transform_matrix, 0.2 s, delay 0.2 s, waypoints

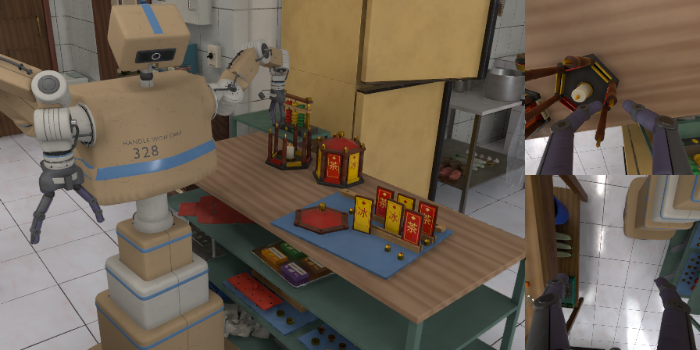R 289 -372 243, 0 0 -100, 0 100 0, 126, tips 0 -74 146, 0 74 147. L -202 743 155, 1 -1 -100, -97 23 -1, 29, tips 0 23 146, 0 -23 147. Base. Camera 1321 -744 790, -68 63 -38, 68 74 1
right matrix: -1.000 0.000 -0.001 0.289 0.000 1.000 -0.001 -0.372 0.001 -0.001 -1.000 0.243; gripper: 0.126; thumb: 0.000 -0.074 0.146; index: 0.000 0.074 0.147
left matrix: -0.235 -0.972 0.011 -0.202 -0.972 0.235 -0.006 0.743 0.004 -0.012 -1.000 0.155; gripper: 0.029; thumb: 0.000 0.023 0.146; index: 0.000 -0.023 0.147
base: 0.000 0.000 0.000

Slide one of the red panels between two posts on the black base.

right matrix: -1.000 0.000 -0.001 0.289 0.000 1.000 0.001 -0.372 0.001 0.001 -1.000 0.243
left matrix: -0.237 -0.971 0.004 -0.202 -0.971 0.237 -0.004 0.743 0.003 -0.005 -1.000 0.229; gripper: 0.030; index: 0.000 -0.024 0.147
base: -0.001 0.000 0.000
